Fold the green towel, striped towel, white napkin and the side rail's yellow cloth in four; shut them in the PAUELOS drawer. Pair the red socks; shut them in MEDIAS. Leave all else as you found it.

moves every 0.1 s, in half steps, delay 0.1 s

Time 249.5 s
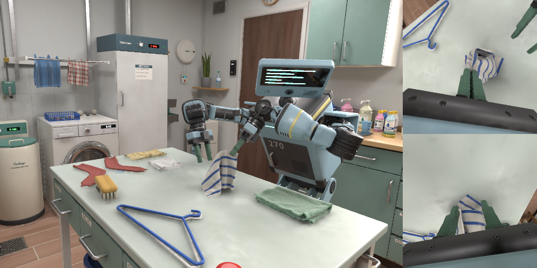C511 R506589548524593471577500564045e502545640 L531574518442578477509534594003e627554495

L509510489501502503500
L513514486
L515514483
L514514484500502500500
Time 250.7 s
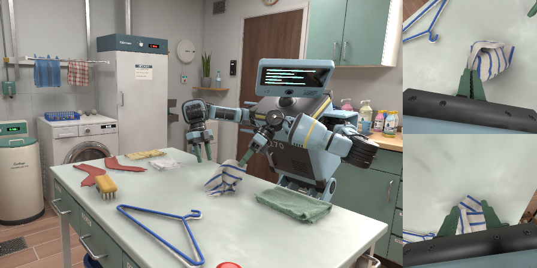C511 R506589548524593471577500564045e502545640 L539582509439577480513535593003e641560491

L504504495
hold
hold
hold
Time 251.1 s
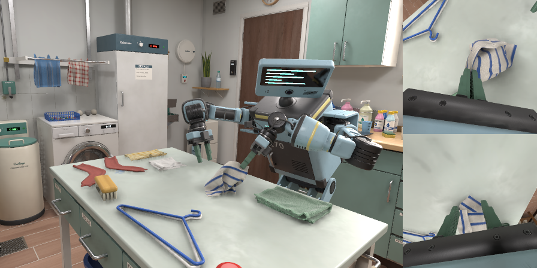C511 R506589548524593471577500564045e502545640 L540583508439577480513535593003e642561490

hold
R501504494502496501491
R502508486502490501500
R505514476502482501500
R505518469501476503500
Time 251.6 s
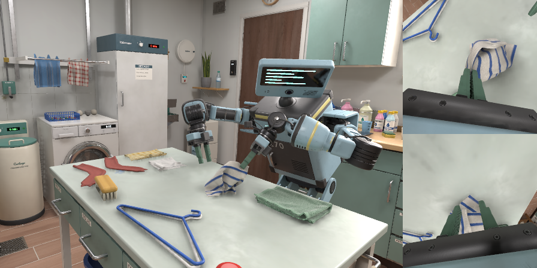C511 R506591545525593474572500569036e503546635 L540583508439577480513535593003e641561490

R509522467501472503500
R508520468503472503500
R507520470503472503500
R506520472503470503500
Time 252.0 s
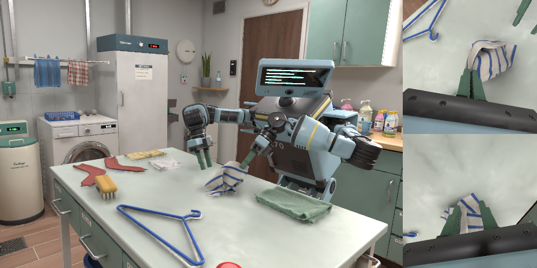C511 R508595539528594480558500582036e508548626 L540583508439577480513535593003e641561490

R505520476501470503500
R505518480500470504500
R505520485502474505500
R505524489503480503500
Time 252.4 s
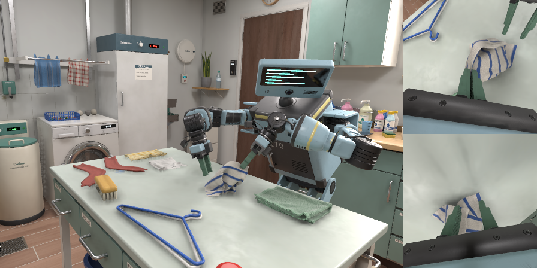C511 R509600534529595489536500593036e517551613 L540583508439577480513535593003e641561490

R509530491502488501500
R512532492
R515528496
R513518500
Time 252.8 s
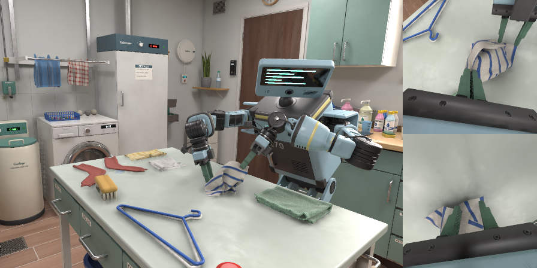C511 R512606533529595491531499595036e520555610 L540583508439577480513535593003e641561490

R508508502
hold
hold
hold
